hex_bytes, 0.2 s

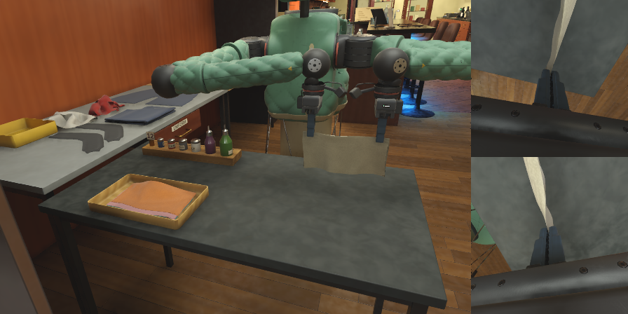R 222 344 940, -2 100 -6, -35 -6 -94, 2. L 410 345 869, -2 100 -5, 35 5 94, 2. Base. Camera 525, -2 41 91, 100 5 0

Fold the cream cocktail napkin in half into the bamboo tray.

6A48D080C7CA7FB80DFFF95972D80784D7FC801FFF800800800
